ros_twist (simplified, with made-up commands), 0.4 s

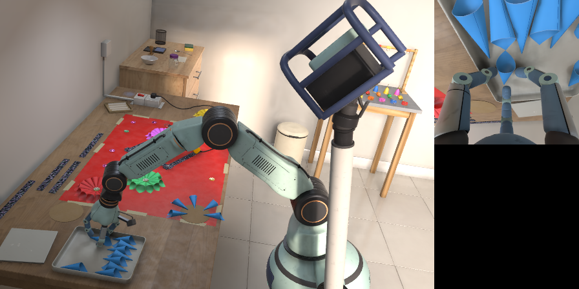R 609 68 775, 21 -3 -98, 62 78 11, 37, tips 0 -27 147, 23 13 146, -23 13 147. Base. Camera 218 1137 1722, 4 -89 -45, -99 -11 13

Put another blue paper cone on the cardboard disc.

twist: {linear: {x: -0.005, y: -0.001, z: -0.003}, angular: {x: 0.00, y: 0.00, z: 0.00}}
gripper: {position: 0.038}
thumb: {thumb_x: 0.000, thumb_y: 0.000, thumb_z: 0.000}
index: {index_x: 0.000, index_y: 0.000, index_z: 0.000}
middle: {middle_x: 0.000, middle_y: 0.000, middle_z: 0.000}
cmd_vel: {linear: {x: 0.000, y: 0.000}, angular: {z: 0.000}}
